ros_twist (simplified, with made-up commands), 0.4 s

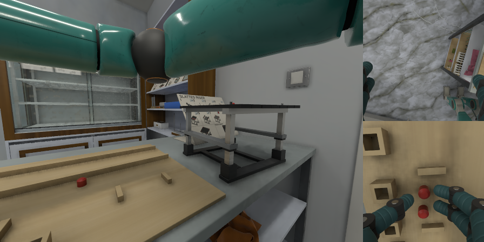R 459 69 44, 2 -2 -100, 98 -21 3, 25, tips 0 -21 145, 12 21 146, -12 21 146. L 510 465 354, 26 0 -97, -1 -100 0, 126, tips 0 75 145, 12 -74 147, -12 -74 147. Base. Head -46 6. Camera 168 -66 184, 69 -71 -10, -72 -70 0

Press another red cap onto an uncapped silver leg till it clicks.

right_twist: {linear: {x: 0.000, y: 0.000, z: -0.038}, angular: {x: 0.00, y: 0.00, z: 0.00}}
right_gripper: {position: 0.025}
right_thumb: {thumb_x: 0.000, thumb_y: 0.000, thumb_z: 0.000}
right_index: {index_x: 0.000, index_y: 0.000, index_z: 0.000}
right_middle: {middle_x: 0.000, middle_y: 0.000, middle_z: 0.000}
left_twist: {linear: {x: 0.000, y: 0.000, z: 0.000}, angular: {x: 0.00, y: 0.00, z: 0.00}}
left_gripper: {position: 0.126}
left_thumb: {thumb_x: 0.000, thumb_y: 0.000, thumb_z: 0.000}
left_index: {index_x: 0.000, index_y: 0.000, index_z: 0.000}
left_middle: {middle_x: 0.000, middle_y: 0.000, middle_z: 0.000}
cmd_vel: {linear: {x: 0.000, y: 0.000}, angular: {z: 0.000}}
head: {pan: 0.00, tilt: 0.00}
